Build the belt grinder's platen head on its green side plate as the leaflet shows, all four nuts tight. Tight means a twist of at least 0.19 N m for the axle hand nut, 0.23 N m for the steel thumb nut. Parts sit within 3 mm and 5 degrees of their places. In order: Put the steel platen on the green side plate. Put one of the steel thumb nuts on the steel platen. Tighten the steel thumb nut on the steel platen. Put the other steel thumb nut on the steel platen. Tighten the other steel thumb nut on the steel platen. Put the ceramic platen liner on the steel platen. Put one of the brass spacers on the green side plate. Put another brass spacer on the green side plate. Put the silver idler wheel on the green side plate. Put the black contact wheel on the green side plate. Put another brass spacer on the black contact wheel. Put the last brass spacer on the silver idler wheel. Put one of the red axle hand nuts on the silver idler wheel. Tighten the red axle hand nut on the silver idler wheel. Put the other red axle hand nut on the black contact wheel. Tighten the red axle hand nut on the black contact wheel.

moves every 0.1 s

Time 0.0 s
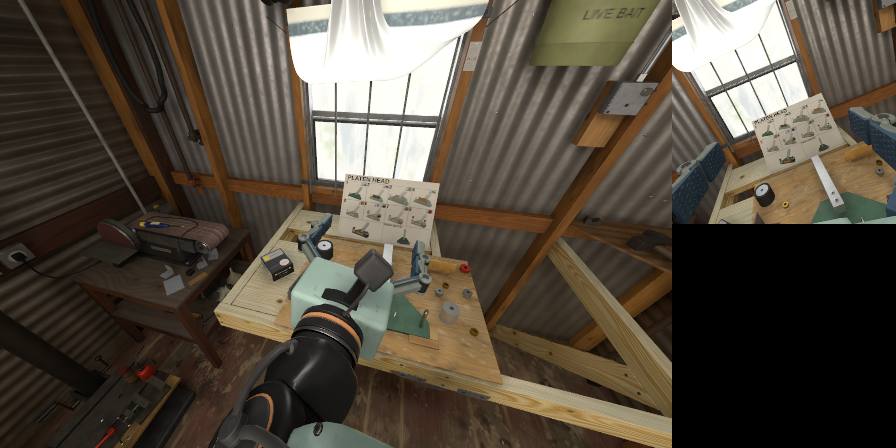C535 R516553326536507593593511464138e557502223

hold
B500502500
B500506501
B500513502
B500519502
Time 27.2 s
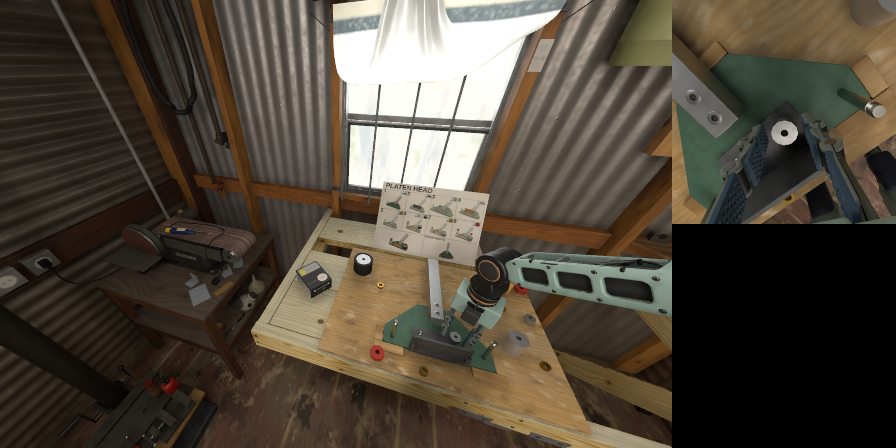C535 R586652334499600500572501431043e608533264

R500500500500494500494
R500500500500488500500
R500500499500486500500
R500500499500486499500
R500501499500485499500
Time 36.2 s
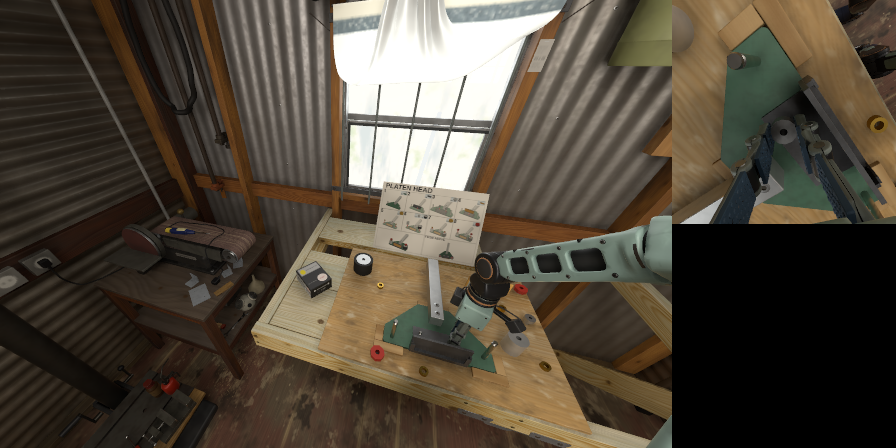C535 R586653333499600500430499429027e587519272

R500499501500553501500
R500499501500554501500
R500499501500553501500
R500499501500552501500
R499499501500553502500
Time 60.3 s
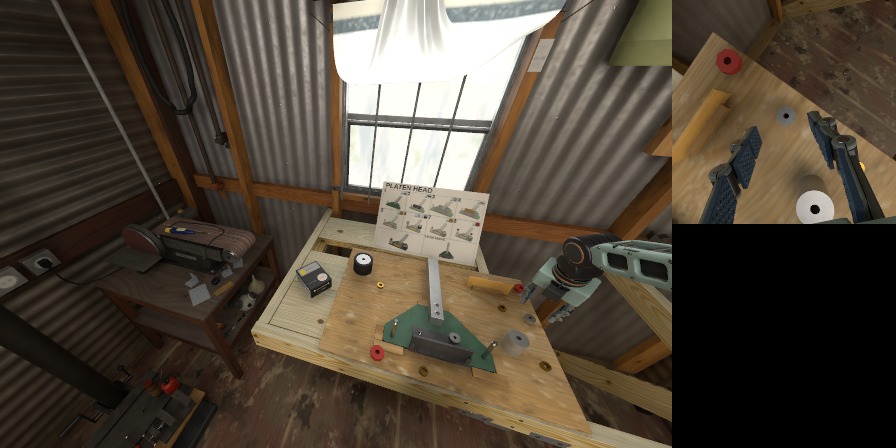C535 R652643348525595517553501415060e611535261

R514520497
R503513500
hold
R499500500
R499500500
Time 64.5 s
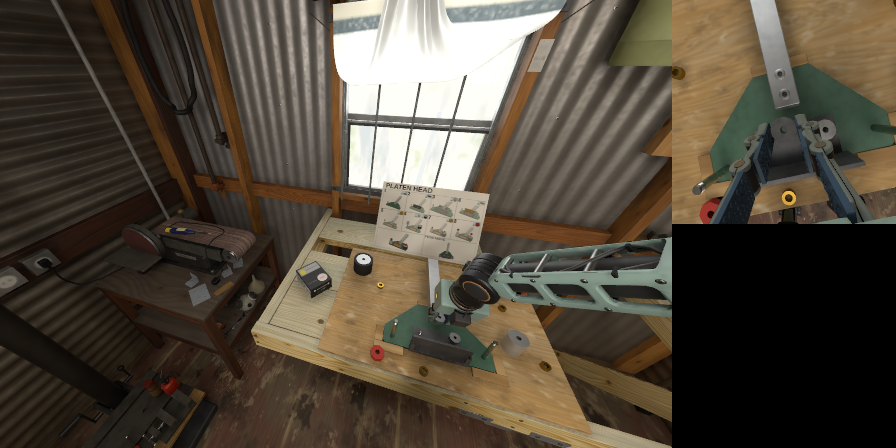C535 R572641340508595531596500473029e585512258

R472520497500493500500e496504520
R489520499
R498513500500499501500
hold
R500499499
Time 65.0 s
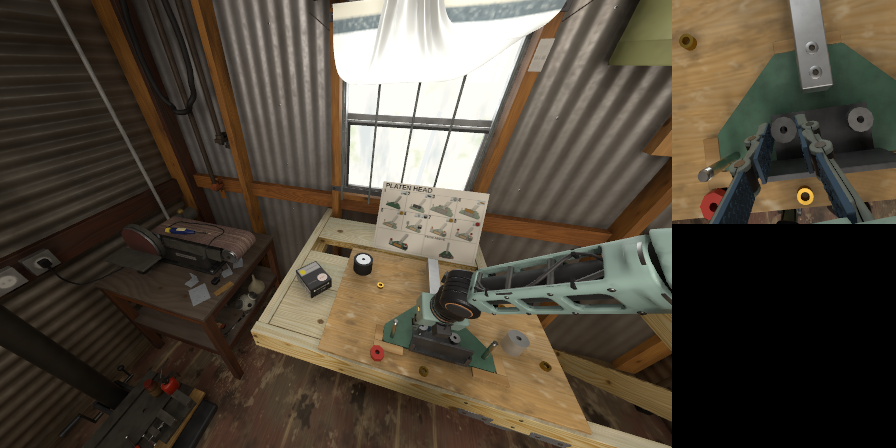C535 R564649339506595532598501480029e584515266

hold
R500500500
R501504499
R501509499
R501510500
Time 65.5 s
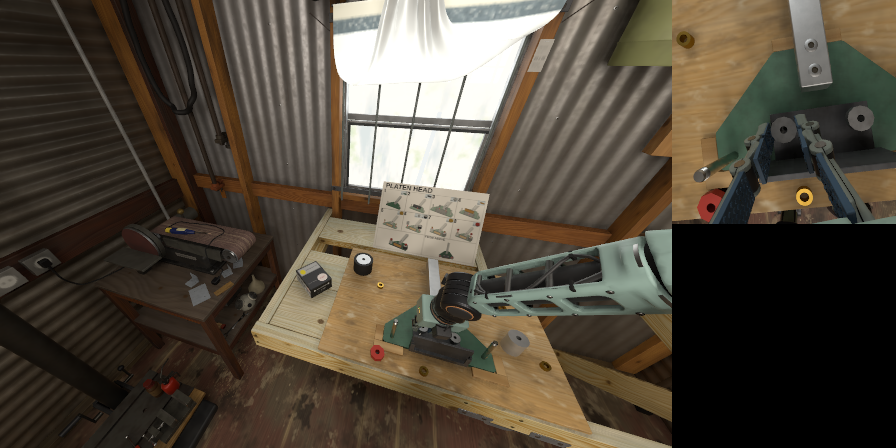C535 R564650339506595532598501480029e585515267

R500508500
R500505499
hold
hold
R500505500499500501514
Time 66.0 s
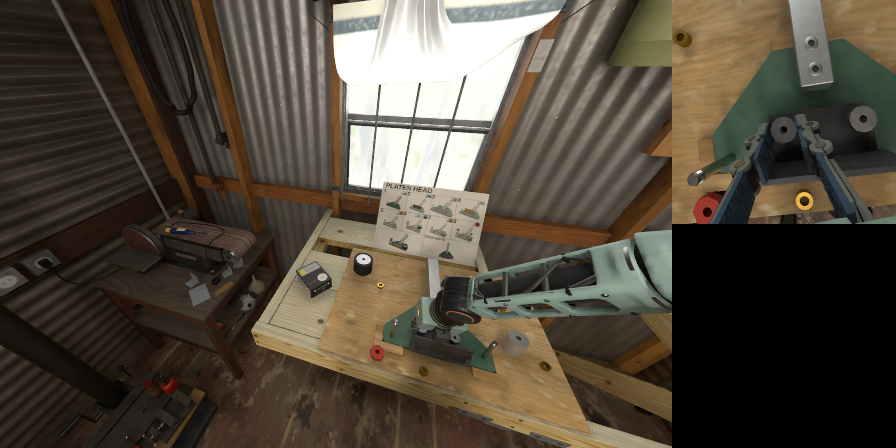C535 R564652339506594532598500480029e585516268

hold
R500504500
hold
hold
R501499501498498499500
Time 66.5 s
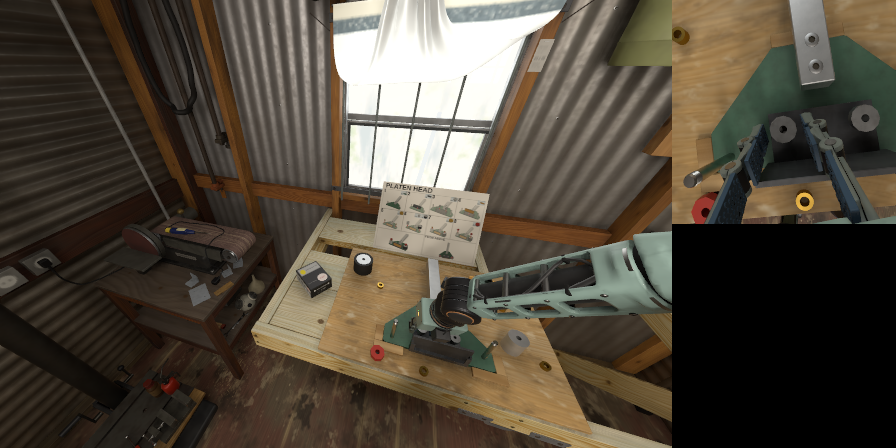C535 R564653339505595532598501480043e585516269

R501499502495495499500
R500499502492492500500
R501499501489490500500
R501499501488489500500
R500500502488488501500
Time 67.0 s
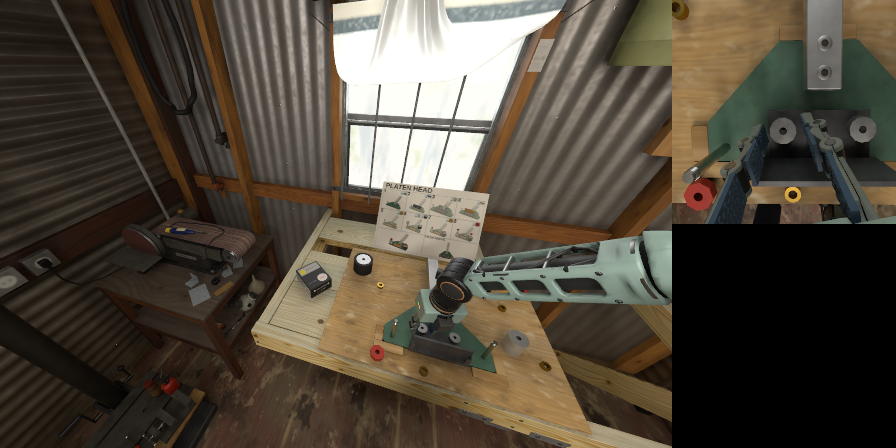C535 R565652340502599517600499495043e594523271

R500501502489488501500
R500501502490489500500
R500501501492492500500
R500500501494495500500
R500500500497497500500
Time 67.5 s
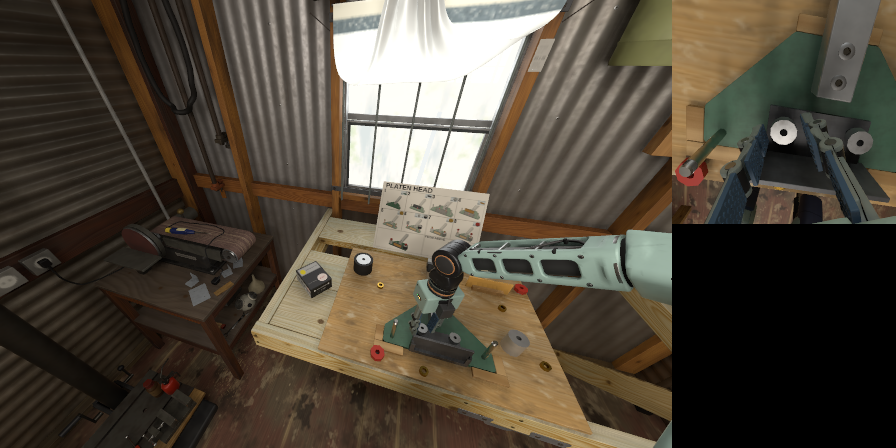C535 R565652340499600500599501513043e600532277

hold
hold
hold
R500500500500499500494
R500500500500498500500
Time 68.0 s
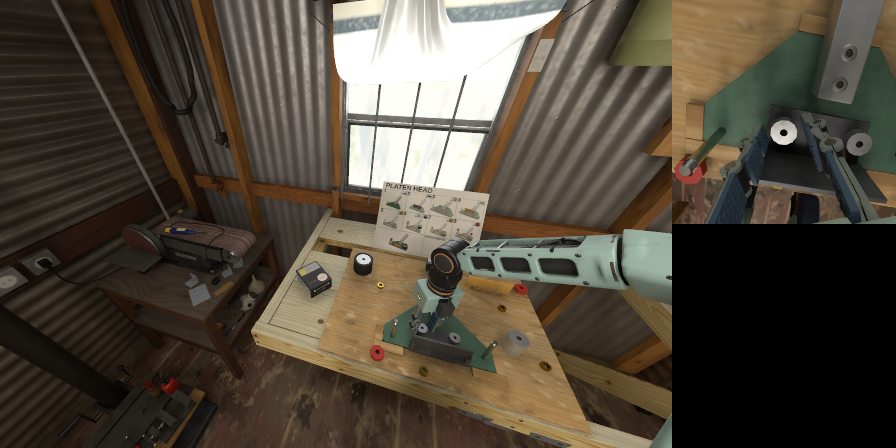C535 R565652340499600499599501515043e601532277

R500500500500498500500
R500500500500498500480
R500499500500498500500
R500499500500500500500
R500500500500509499500
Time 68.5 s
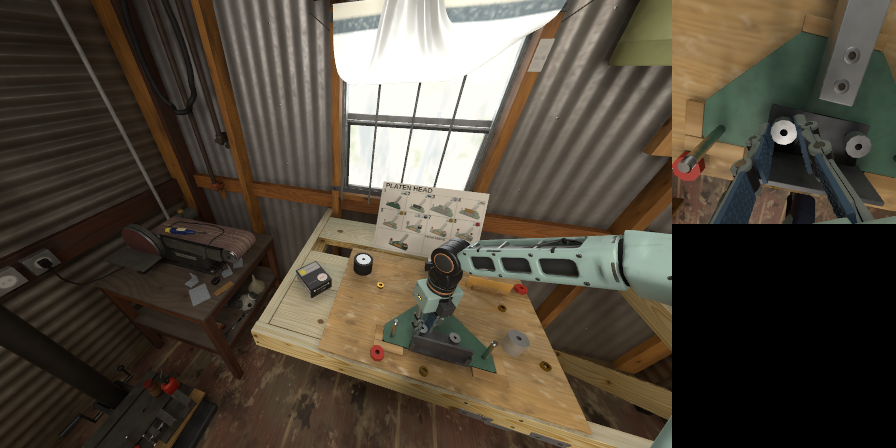C535 R565652340499600499598501517027e601533277

R500499500500520500500
R500499500500535500500
R500499500500548500500
R500499500500553500500
R500499500500554500500
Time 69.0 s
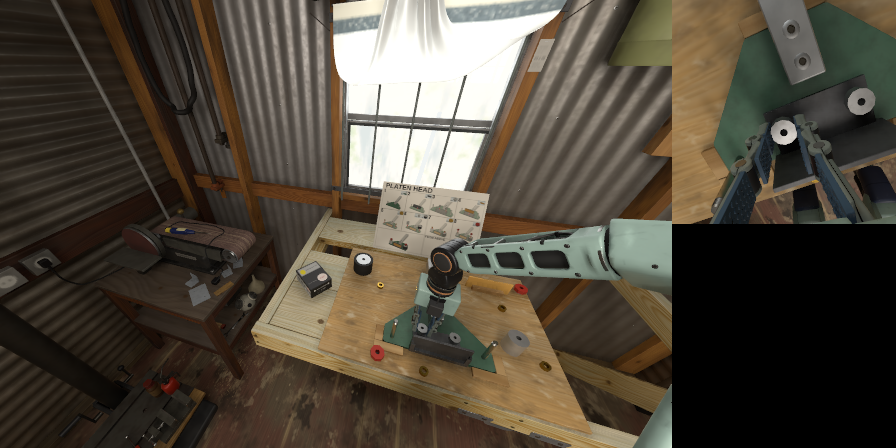C535 R565653340499600499586500448027e593527278

R500499500501554500500
R500499500501555500500
R500499501500554500500
R500499501500554500500
R500499501501554500500
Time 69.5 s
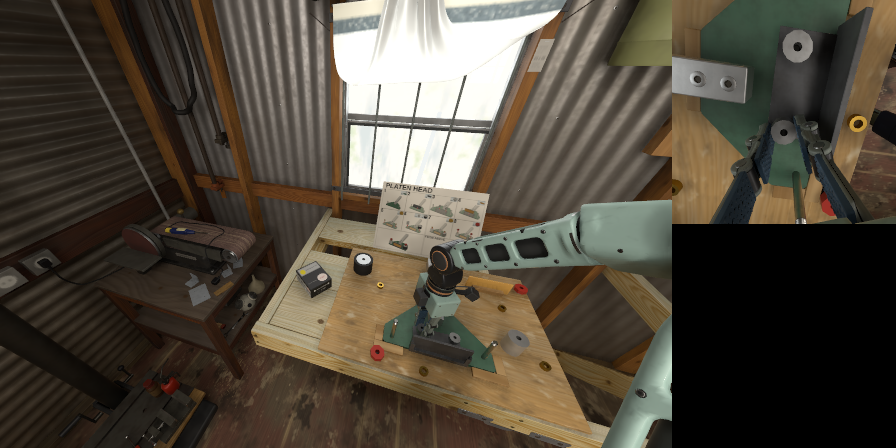C535 R565653340500600498500498400027e581520280

R500499501501554500500
R499498501501553501500
R499498501501553501500
R499498501501554500500
R499498501501554500500
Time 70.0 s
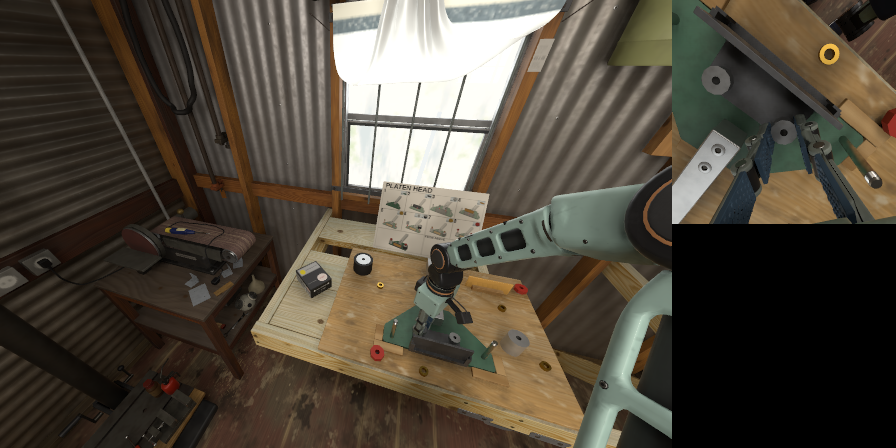C535 R565653340500600498413499450027e570516282

R499498501501553501500
R499498501501554501500
R499498502501554501500
R498498502501554501500e488497501
R498498502501555501500
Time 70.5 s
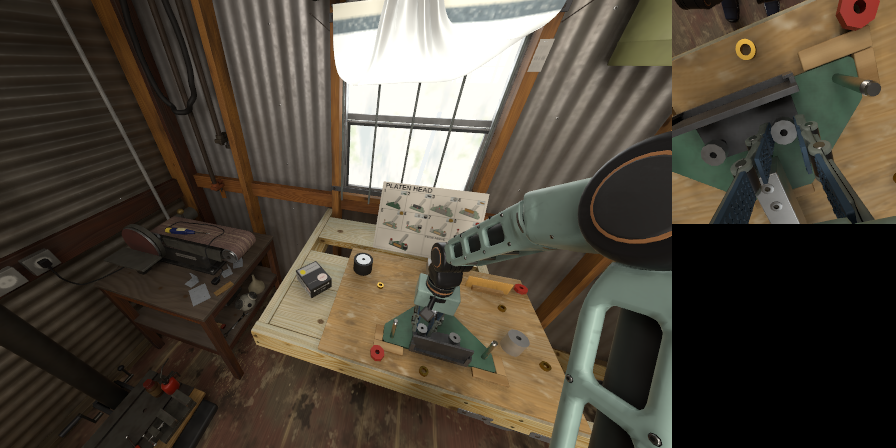C535 R565653340500600498413501549027e562515283

R498498502501554502500
R498498502501554502500
R498498502501555501500
R498498502501555501500
R497498502501555501500
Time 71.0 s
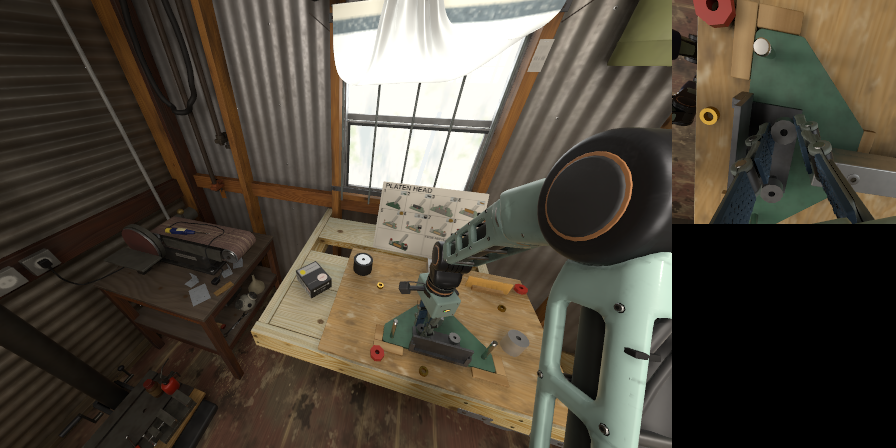C535 R565653340500600498498502600027e554515285

R497498502501554501500
R497498502501554501500
R497498502501554501500
R497498502501553501500
R497499503501554501500
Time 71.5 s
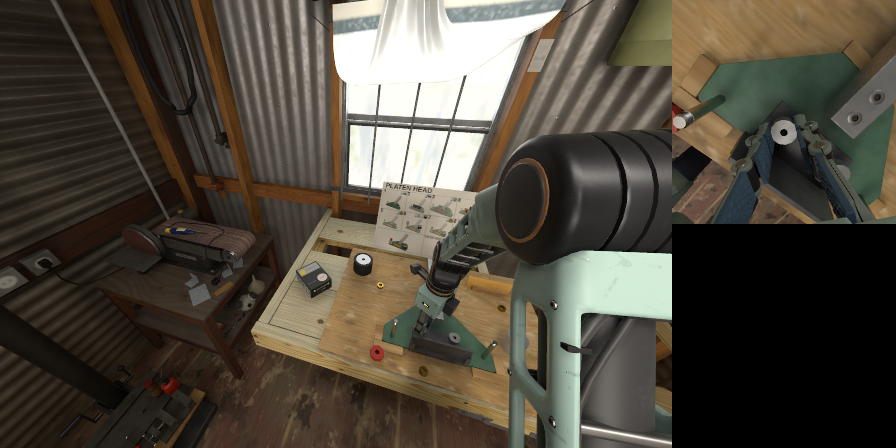C535 R565653339500600498585501553027e545515287

R497499503501554501500
R497499503501554502500
R496499502501550502500e481503502
R496499503501532501500e485503502
Re495501500
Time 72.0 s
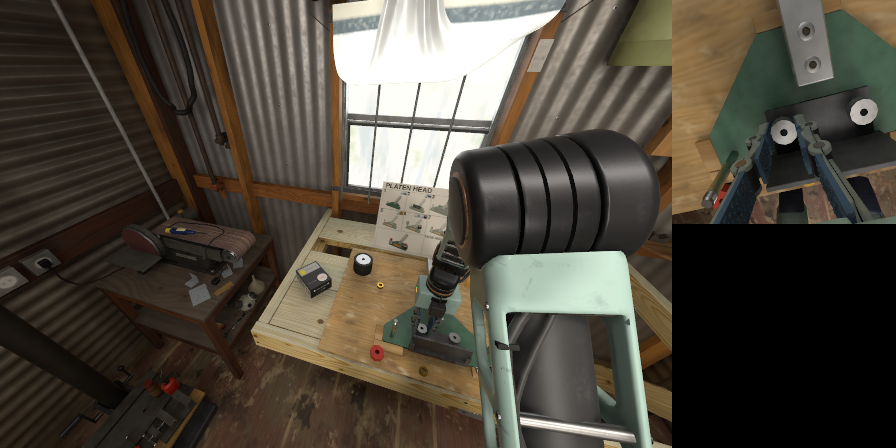C535 R566653340501600498594499467027e535517289

R497499503501501501500
hold
R497499503501499501510
R496499503501496501500
R496499502501490501500e498500500
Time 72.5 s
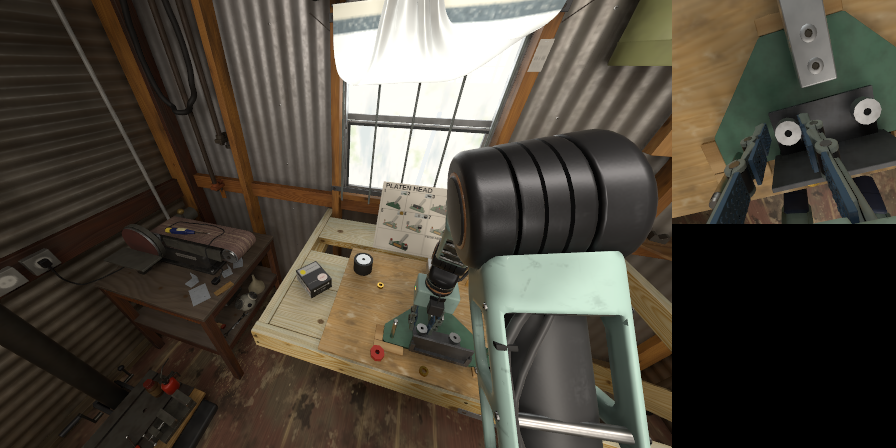C535 R565653340500600499595500469037e536517289

R499501499500473500500e501499500
R500501498500455500500
R500500499500446499500
R500500500501445499500
R500500500501447500500
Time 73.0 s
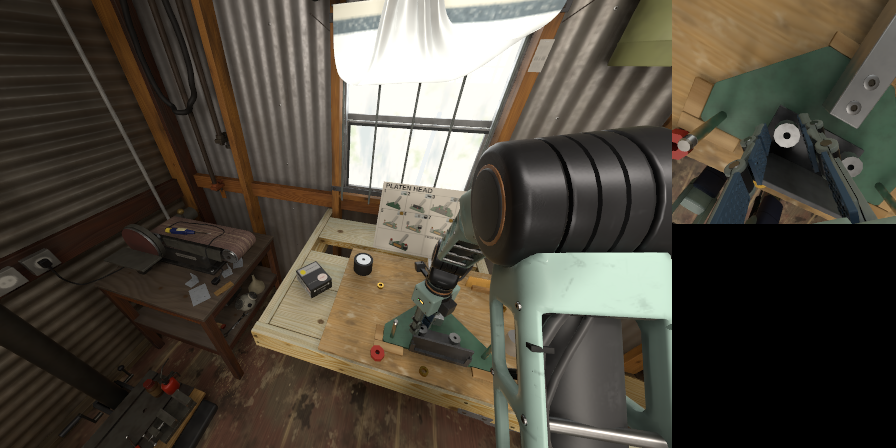C535 R565653340500600499584500554037e541516288

R501500499500446500500
R501500500500446499500
R500499500500445499500
R500499500500446499500
R501500500501447499500
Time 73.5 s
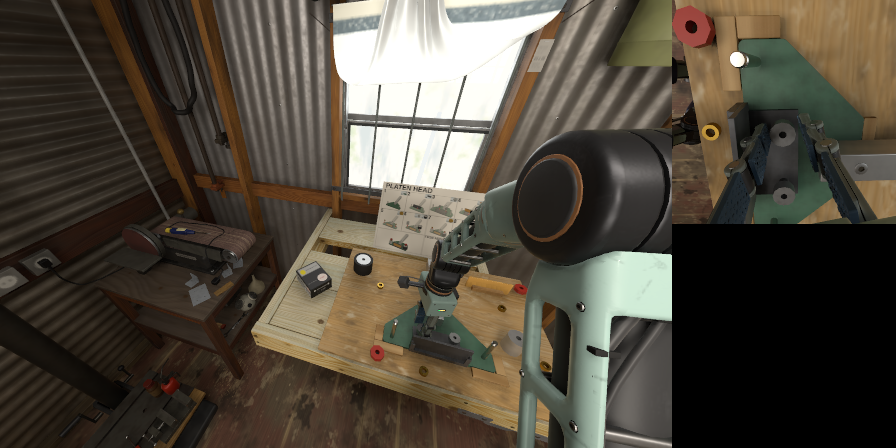C535 R565653340500600499497501600037e549514286

R501500500500447500500
R500500499500446499500
R500500500500446499500
R500500500500446499500
R501500500500446499500
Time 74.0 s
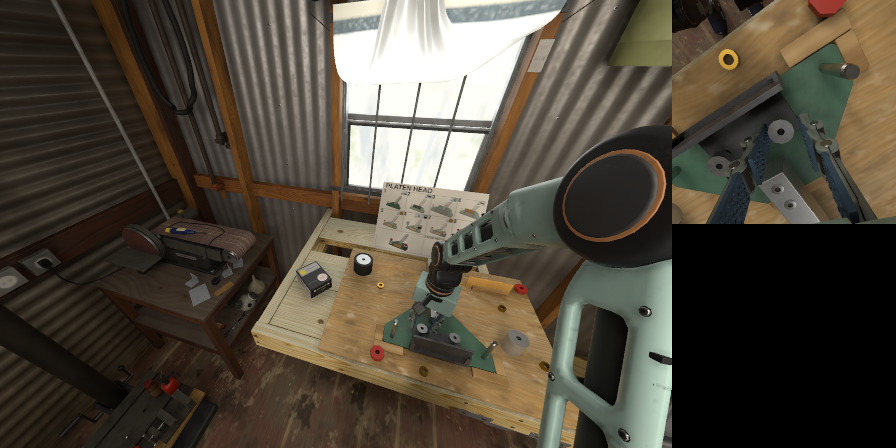C535 R565653340500600499413500550037e557514284

R501501499500447499500
R500500499500445500500
R500500500499447500500
R501500500500447499500
R500500500500446499500
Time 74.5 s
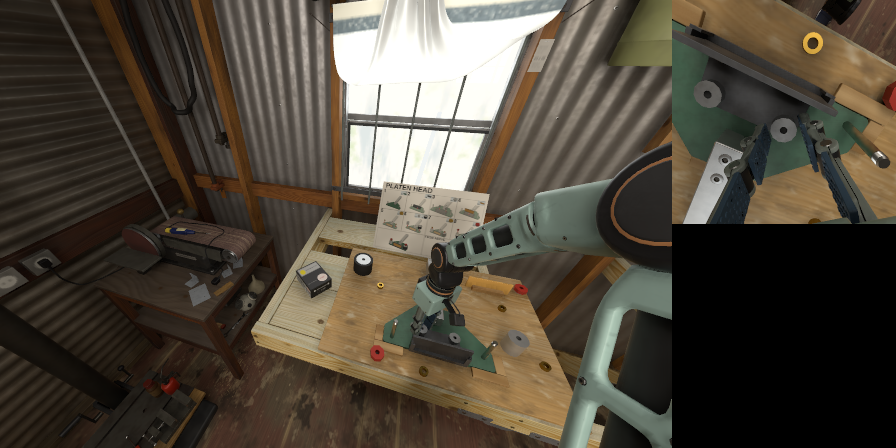C535 R565653340500600499413499451037e566515282

R500500499500446499500
R500501500500446499500
R500501500500445500500e521506497
R500500500500446500500
R501500499500446499500
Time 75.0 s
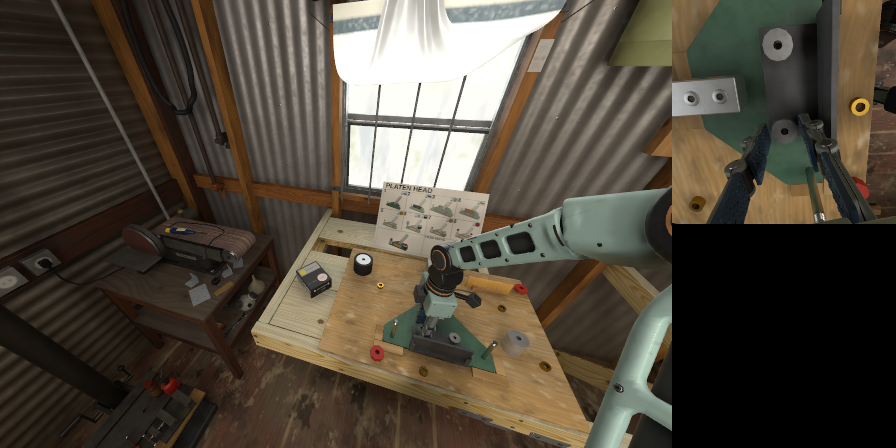C535 R565653340499600499498499400037e576518281

R500500500500446499500
R500501499499447499500
R501501500500447500500
R500500500500446500500
R500500499500446500500e523513496
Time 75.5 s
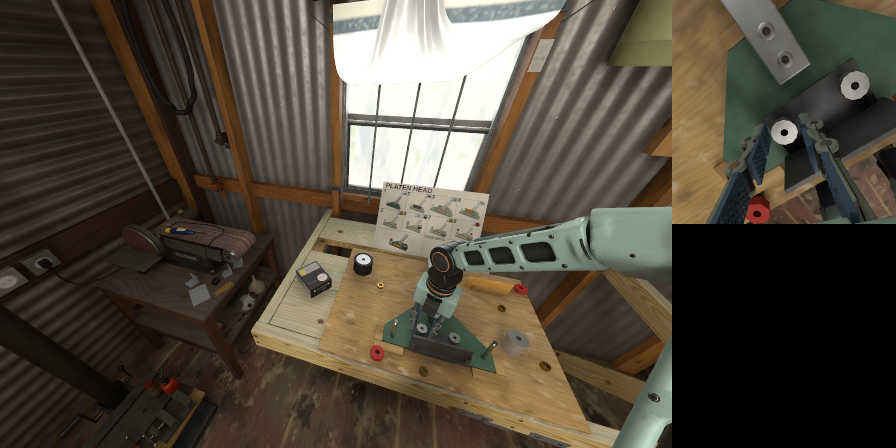C535 R565653340499600499590500456037e589524279

R500501499500447499500e527517496
R500501499500448499500
R500500500499447500500
R500500500499450500480
R501501500500467500500
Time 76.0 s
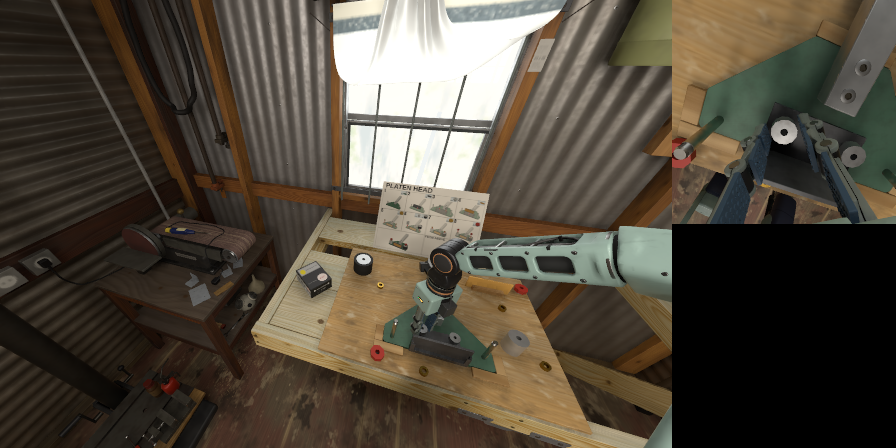C535 R565653340500600499592501539034e599531277

R500501499500490500500
R500500500500508500500
R500500500500521500500
R500500500500535500500
R500500500500547500500
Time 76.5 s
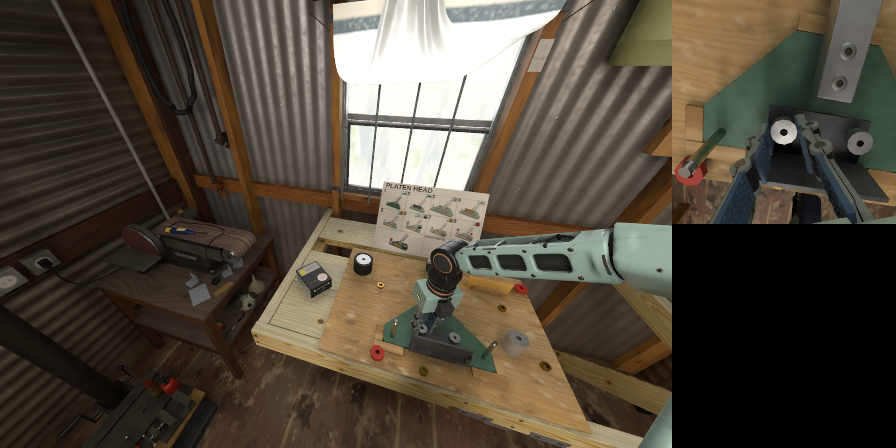C535 R565653340500600499600500504028e596529278

R500500500500552500500
R500500500500553500500
R500500501501554500500
R500499501501553500500
R500499501500553501500
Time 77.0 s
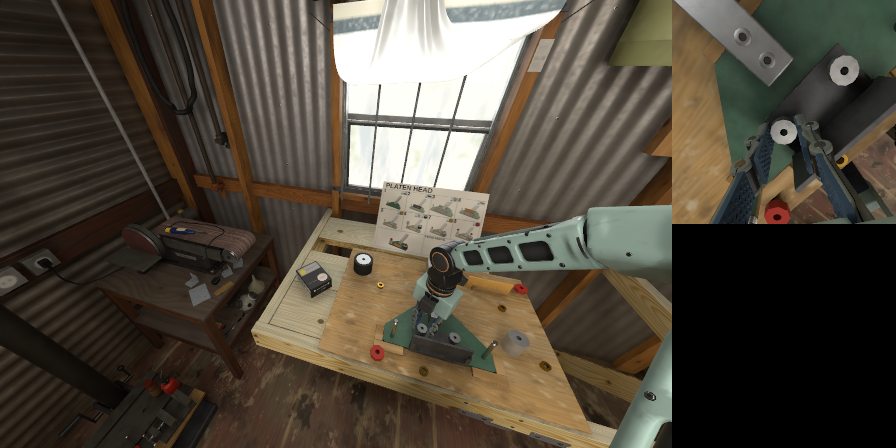C535 R565653340500600499556499417028e585522279

R500499501500554501500
R500499501501554500500
R500499501501554499500
R500499501500552500500
R500499501501553500500
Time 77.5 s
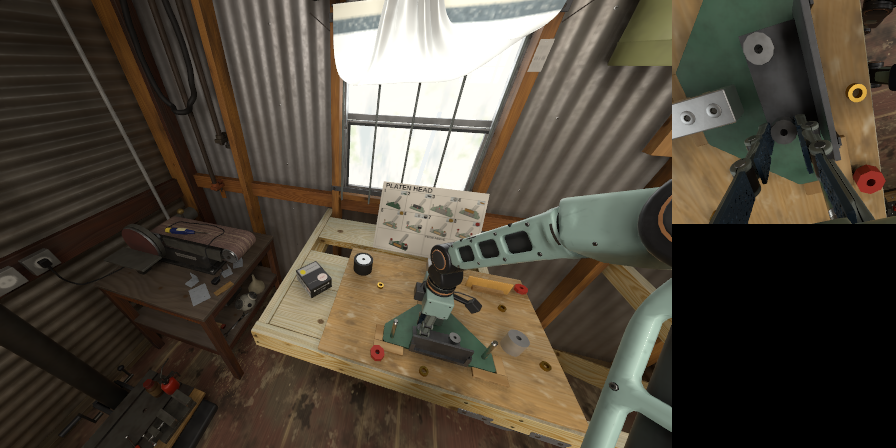C535 R565653340499600499459498409028e575518281

R499499501501552500500
R499499501500553501500
R499499501500553501500
R499499501500552501500
R499498501500553501500
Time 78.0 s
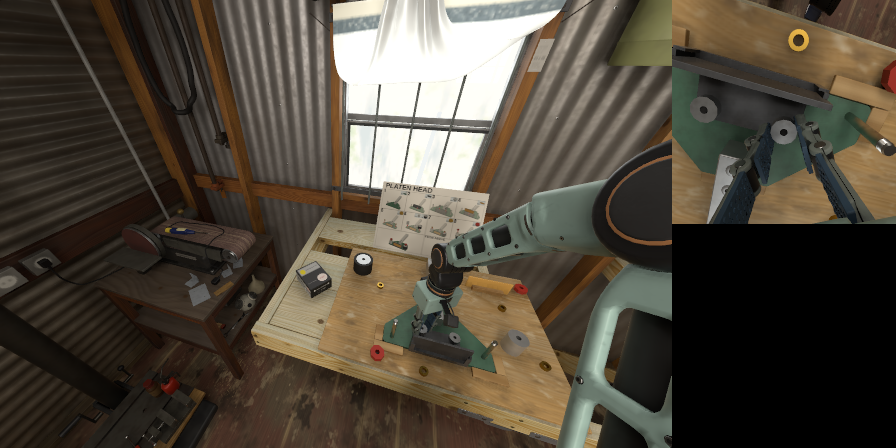C535 R565653340500600499401499487028e565515283

R499498501500552501500
R498498501501553501500
R498498501501553501500
R498498502500552501500
R498499502500552501500
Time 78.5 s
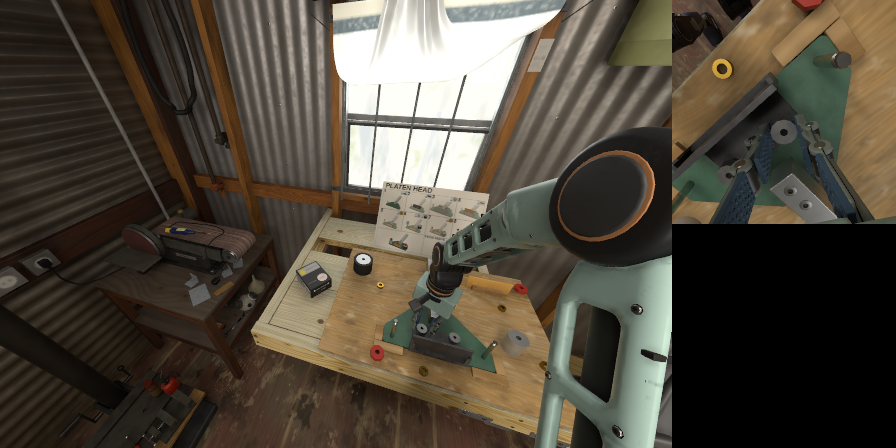C535 R565653340500600498436501577028e557515285

R497499502501554501500
R497499502501553501500
R498499502501553501500
R498499502500553501500
R498499502500552501500e489500502
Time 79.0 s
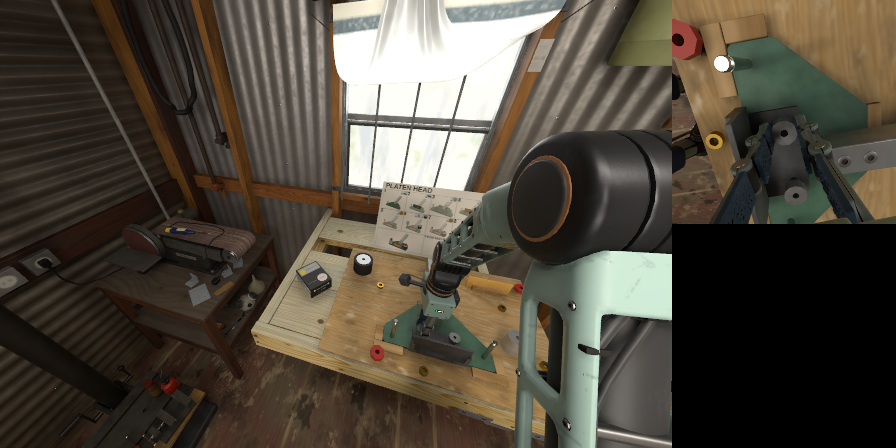C535 R565653340500600499532501595027e548515286

R498499502500553501500
R498499502500553502500
R498499502500552502500
R497499502500553502500
R497499502500550501500
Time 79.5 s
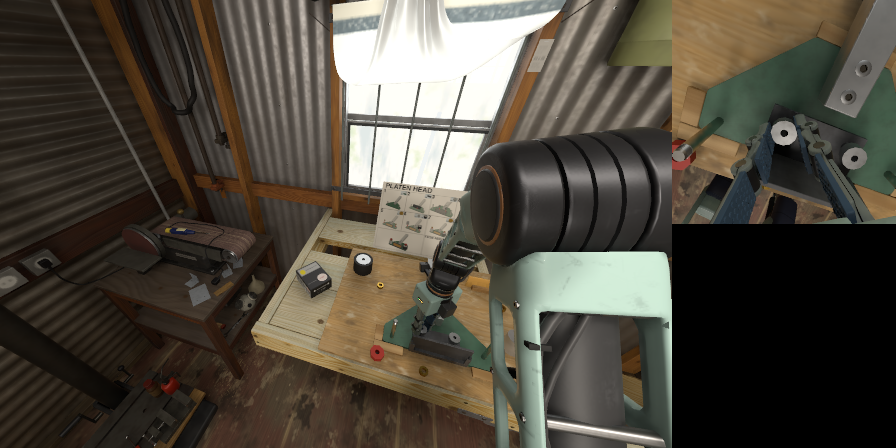C535 R565653340500600499597500523027e540516288

R497499502500530501500
hold
hold
hold
R497500501500522502500
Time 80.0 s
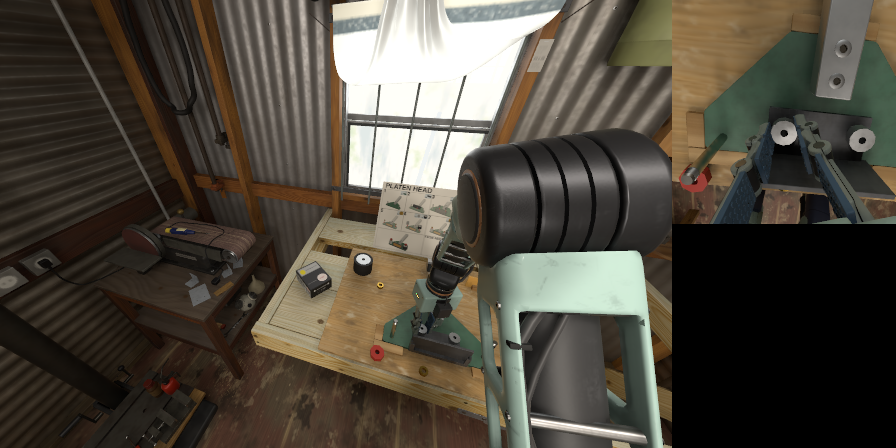C535 R565653340501600499600499501027e538516289

R496500501500541502500
R496500502500529501500e487504502
R496500502500510501500e494502501
Re499500500
hold
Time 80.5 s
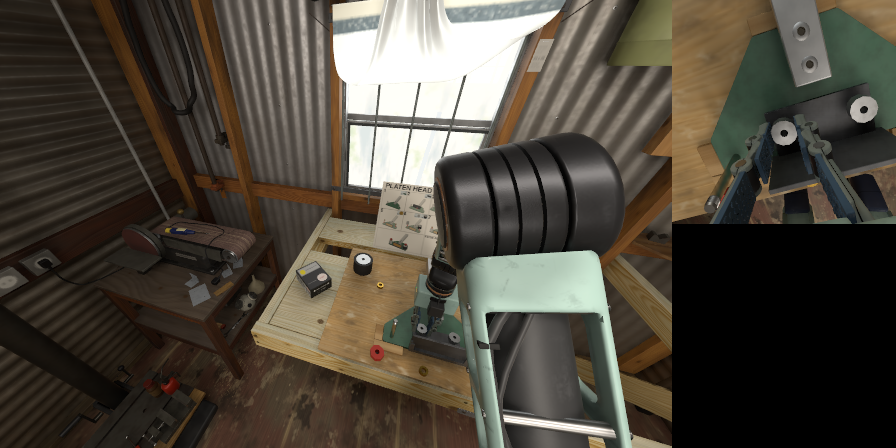C535 R566653340501600499594499465027e533518290

R496500501501498501510
R496500501501496501500
R496500502500490501500
R499500500500472500500
R500500499500455500500
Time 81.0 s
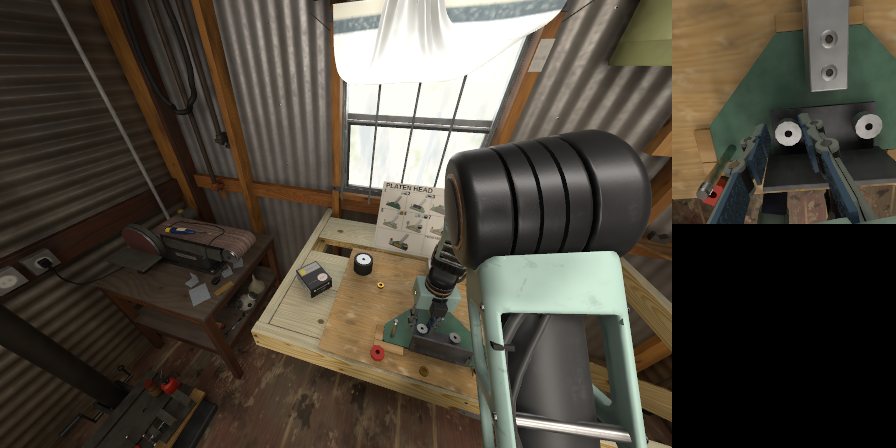C535 R565653340500600499600500495037e535517289

R500500499500448500500
R500500500500447499500
R501500500500446499500
R501500499500446500500
R501500500500446500500
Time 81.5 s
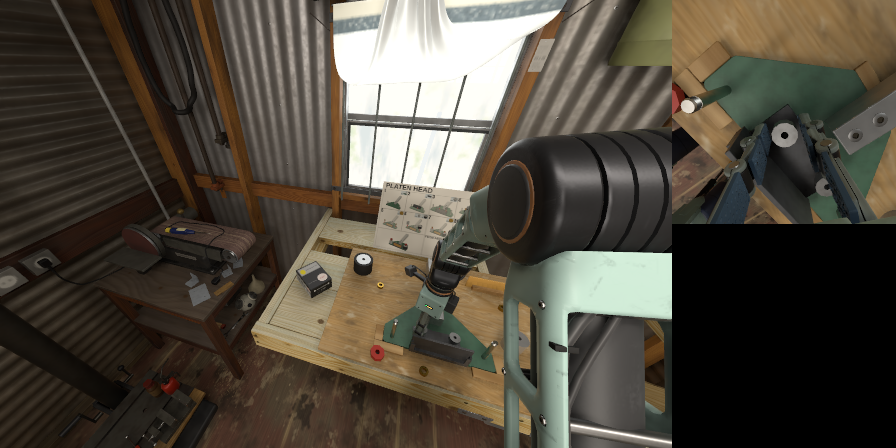C535 R565653340500600499556501583037e544515287

R500499500501446499500
R500499500501446499500
R500500499500446499500
R500501500500446499500
R500500500500445499500
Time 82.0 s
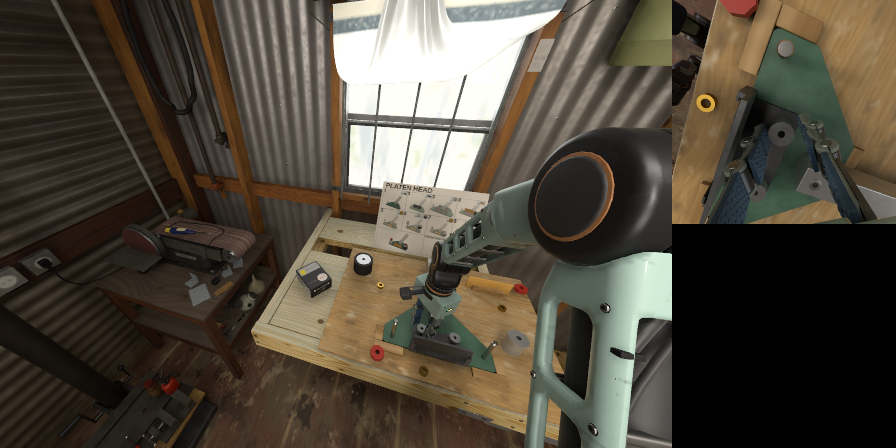C535 R565653340500600499457501590037e552514285

R501500499500447499500
R501500500500447500500
R500500500499446500500
R500500500500447499500
R500500500500446499500
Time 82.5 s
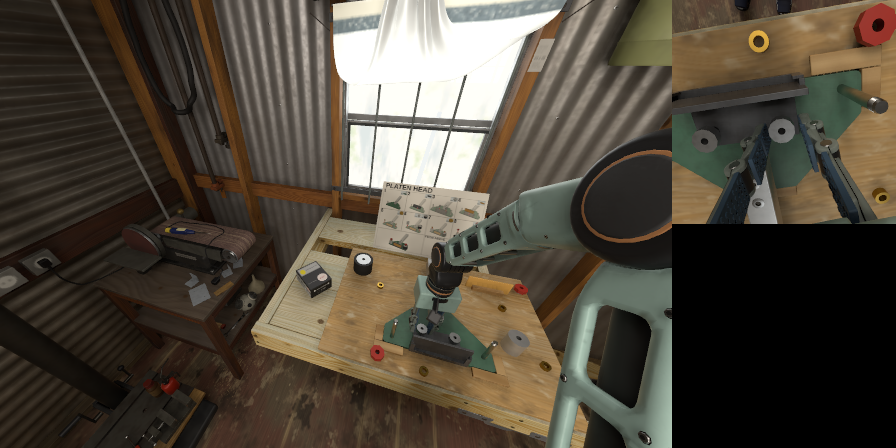C535 R565653340500600499401500511037e561515284

R500500499500447499500
R501500500500446499500
R500500500500445499500e521504497
R500501500500446499500
R501501499500447500500
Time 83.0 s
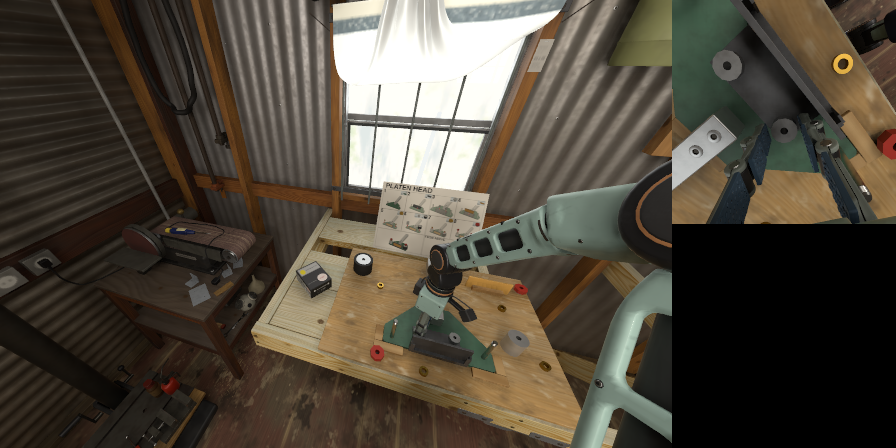C535 R565653340500600499441499420037e570517282

R500500499500447500500
R500500500500447499500
R500501500499446499500
R500501500499447499500
R501500499500447500500
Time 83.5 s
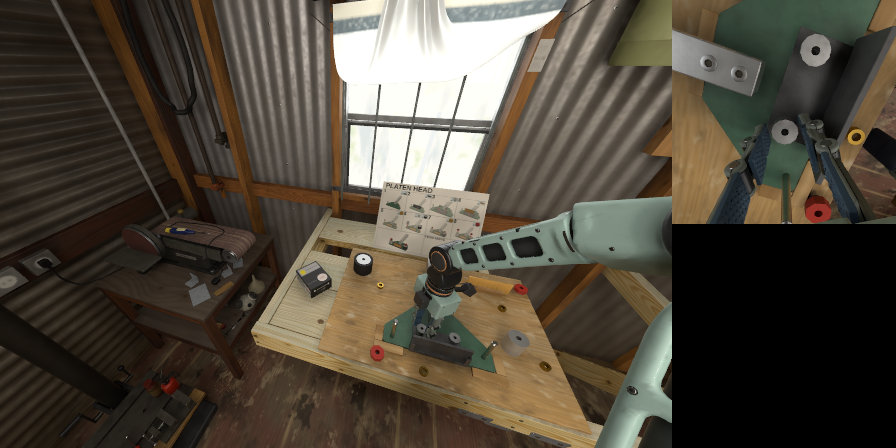C535 R565653340500600499538499407037e580520280

R500500499500447500500
R500500500500446500500
R500501500500445500500
R501501500500445499500
R500500499500447499500
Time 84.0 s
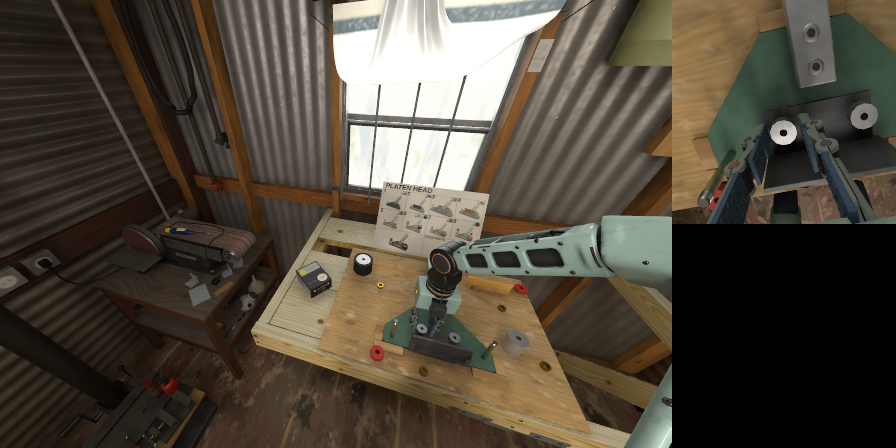C535 R565653340500600499599500485037e591526279

R500500499500446500500
R500501499499450500480
R500501500499469500500e516514499
Re512510499
R500500500500508500500e507506499
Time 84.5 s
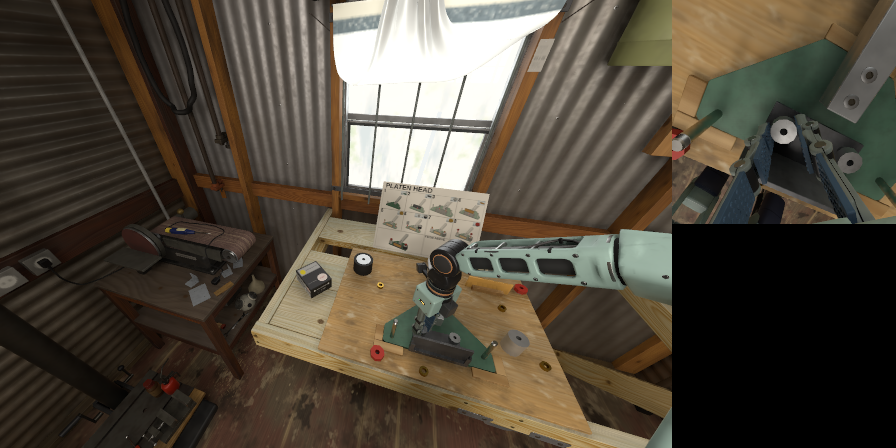C535 R565653340500600499592501540028e600533278

R500500500501521500500
R500500500501535501500
R500500501500547501500
R500500501500552500500
R500500501500553500500e475483504
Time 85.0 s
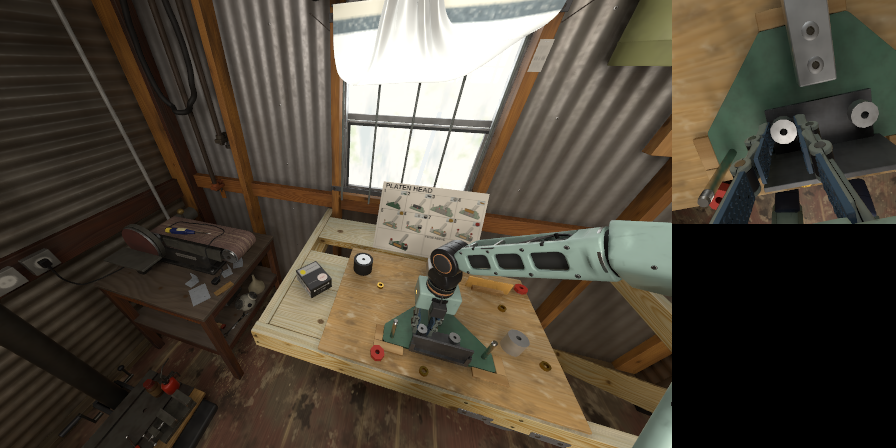C535 R565653340499600499593500464028e595528278

R500500501500553500500
R500500501500553500500
R500499501500554500500
R500499501500553500500
R500499501500553500500
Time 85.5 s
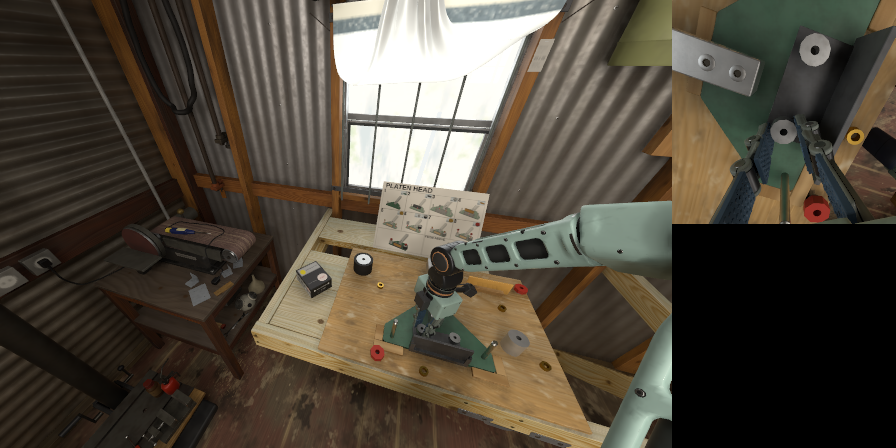C535 R565653340499600499519499402028e583521280

R500499501500554500500
R500499501500553500500
R500499501500553500500
R500499501500553500500
R500499501500552500500
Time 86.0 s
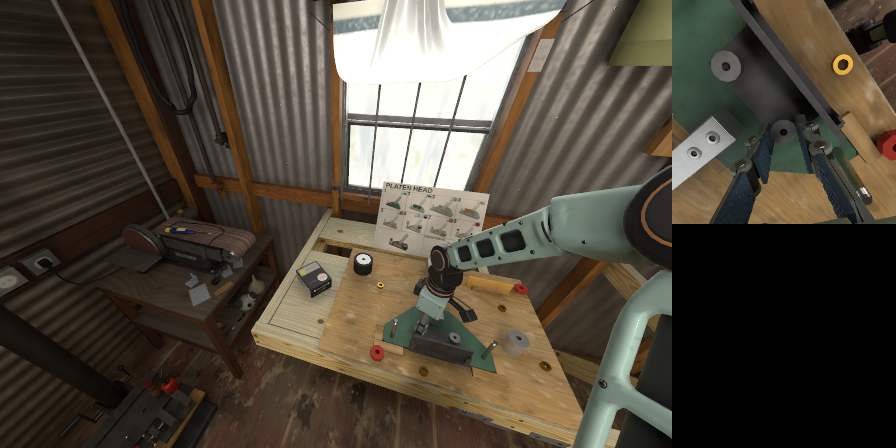C535 R565654340499600499427499432028e572517282

R500499501500552500500
R499499501500554501500
R499499501500553501500
R499498501500553501500
R499498500500554501500
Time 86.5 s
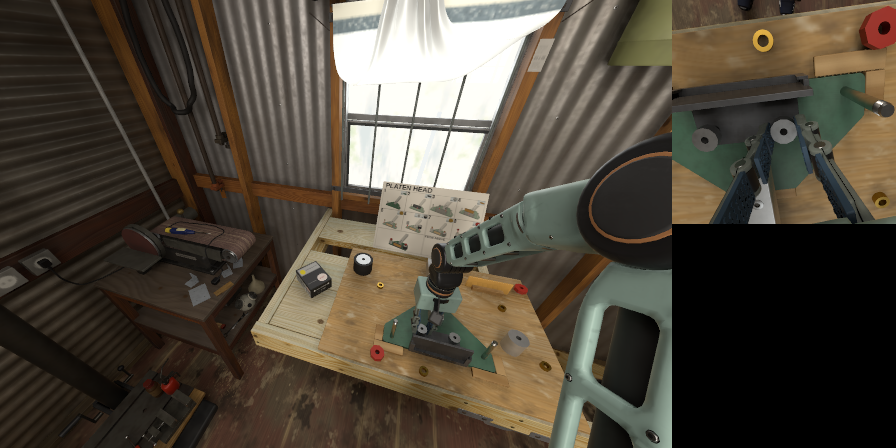C535 R565654340499600498404500527028e563515284

R498498501501553501500
R498498501501552501500
R497499501500553501500
R497499501500553501500
R497499501500553501500
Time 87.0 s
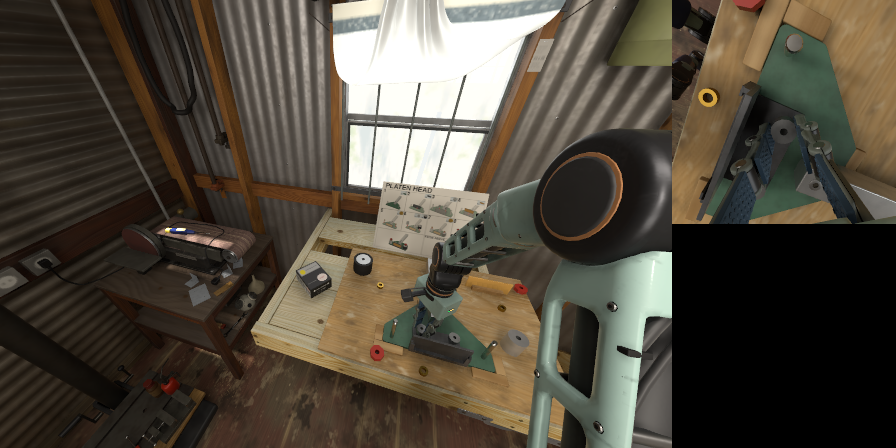C535 R565654340500600499472502596027e554515286

R497499502501553502500
R496499502501554502500
R496499502501552501500
R496499503500552501500
R496499503500553502500
